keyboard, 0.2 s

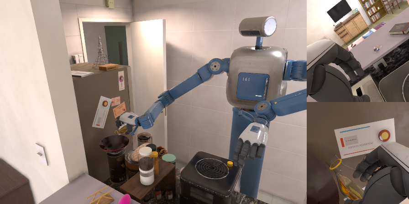R -249 688 1359, -34 80 49, -71 -56 42, 55, tips 23 27 177, 30 102 178, 6 105 178, -17 103 172, -40 101 155. L 400 607 824, -20 97 -17, 62 26 74, 47, tips 21 -32 177, 34 -100 178, 9 -100 178, -14 -57 94, -30 -56 84. Camera 1957, -1 34 94, 100 3 0

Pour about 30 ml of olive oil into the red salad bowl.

R> f2 i1 l1 x15
